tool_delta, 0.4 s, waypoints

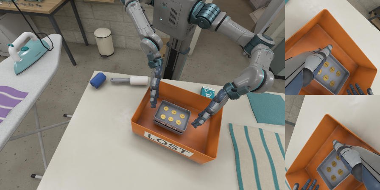R 127 464 327, 75 30 -59, -51 83 -23, 24, tips 55 104 74, 26 140 92, 4 146 101, -17 141 93, -40 120 81. L 206 465 286, -90 30 30, -10 -83 55, 23, tips 55 -104 74, 26 -140 92, 4 -144 103, -18 -142 93, -40 -120 81. Camera 629, 2 82 58, 100 -2 0

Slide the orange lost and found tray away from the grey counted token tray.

R531447476500500500502t500500500i500501499m500504496r500501499l501499501 L530553476500500500503t500500500i500501501m500494494r500500500
